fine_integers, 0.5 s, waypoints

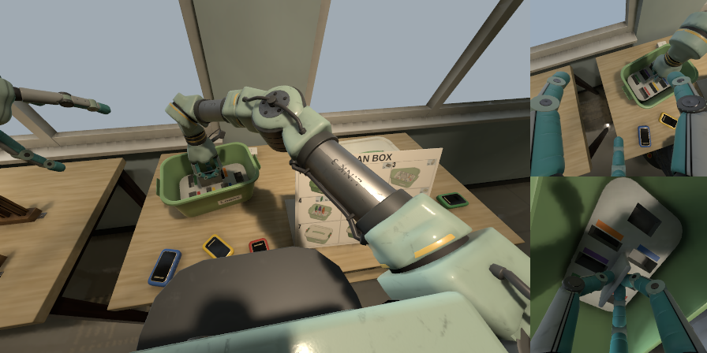R 558 117 914, 0 -5 -100, -97 -24 1, 8, tips 0 -16 146, 6 7 146, -8 7 145. L 464 332 1193, 60 -16 -79, 11 -95 28, 142, tips 0 82 147, 71 -41 147, -71 -41 147. Base. Head -9 49. Camera 103 -8 1393, 65 -10 -75, -15 -99 0
55758,11704,91398,24445,-19106,464,777,0,-1574,14624,627,691,14597,-829,658,14519,46380,33161,119308,27537,2837,8916,14210,0,8200,14657,7109,-4105,14653,-7109,-4104,14653,0,0,0,-1499,8515

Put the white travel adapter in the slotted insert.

55758,11704,100598,24479,-19087,484,4004,0,-2805,14613,2379,1464,14572,-2399,1383,14582,46293,33139,119359,27538,2830,8933,14210,0,8202,14656,7110,-4106,14652,-7111,-4105,14652,15,48,1,-1493,8514
